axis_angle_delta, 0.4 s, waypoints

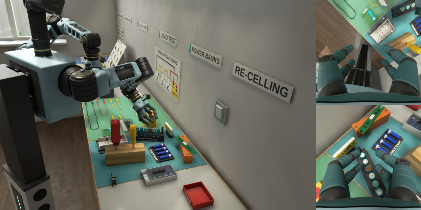R 502 -178 124, 13 -68 -72, -98 -19 0, 30, tips 19 -23 132, 19 23 131, -19 23 131, -19 -24 131. L 292 22 331, -1 2 -100, 27 -96 -2, 62, tips 19 39 131, 19 -39 131, -19 -39 131, -19 39 131. Base. Camera -383 -948 762, 70 58 -42, 65 -76 3

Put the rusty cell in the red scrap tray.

right position: 0.0 0.1 -4.5; rotation: 0.54 -0.83 -0.13 0.6; gripper: 3.0; thumb: 0.0 0.0 0.0; index: 0.0 0.0 0.0; middle: 0.0 0.0 0.0; ring: 0.0 0.0 0.0
left position: 0.0 0.0 0.0; rotation: 0.95 0.30 0.07 0.1; gripper: 6.2; thumb: 0.0 0.0 0.0; index: 0.0 0.0 0.0; middle: 0.0 0.0 0.0; ring: 0.0 0.0 0.0
base: 0.0 0.0 0.0
